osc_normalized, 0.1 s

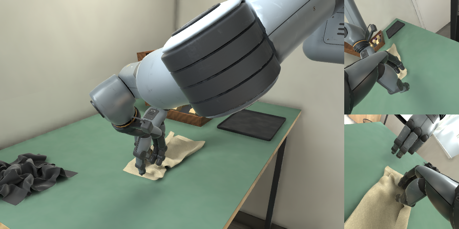R 492 95 810, 0 -1 -100, 7 100 -1, 23, tips 17 28 123, 25 68 125, 6 67 124, -13 40 66. L 418 211 852, -1 -1 -100, 2 100 -1, 40, tips 17 -19 124, 26 -75 124, 6 -75 124, -13 -40 67. Base. Camera 42 745 1224, 48 -81 -34, -85 -52 4

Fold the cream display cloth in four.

[0.000, 0.001, -0.016, 0.000, 0.000, 0.000, 0.47, -0.004, -0.039, 0.011, 0.000, 0.018, 0.005, 0.000, 0.021, 0.010, 0.000, 0.000, 0.018, 0.000, 0.000, 0.000, 0.000, 0.000, 0.000, 0.17, 0.000, 0.000, 0.000, 0.000, 0.000, 0.000, 0.000, 0.000, 0.000, 0.000, 0.000, 0.000, 0.000, 0.000, 0.000]
